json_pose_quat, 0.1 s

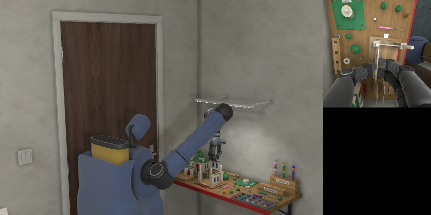R 803 -89 180, -7 1 -100, -100 3 7, 0, tips 0 -11 176, 15 9 178, -15 9 178. Base. Camera -1581 -1869 1049, 71 69 -16, 70 -72 -1
{"arm": {"position": [0.803, -0.089, 0.180], "rotation": [0.022, 0.696, -0.717, -0.026], "gripper": 0.000, "thumb": [0.000, -0.011, 0.176], "index": [0.015, 0.009, 0.178], "middle": [-0.015, 0.009, 0.178]}, "base": [0.000, 0.000, 0.000]}

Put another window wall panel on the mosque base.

{"arm": {"position": [0.803, -0.090, 0.176], "thumb": [0.000, 0.001, 0.170], "index": [0.015, 0.000, 0.174], "middle": [-0.015, -0.003, 0.173]}}
